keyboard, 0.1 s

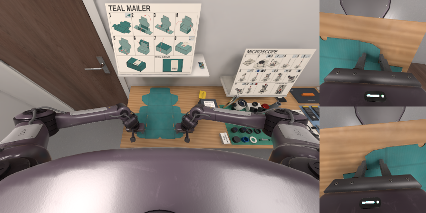R 150 752 219, -8 100 0, -100 -8 1, 39. L -147 751 220, 7 100 -1, -100 7 0, 39. Base. Head 0 60. Camera 770, 0 87 50, 100 0 0

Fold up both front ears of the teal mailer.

R> a2 r6 x1 L> d2 r6 x1
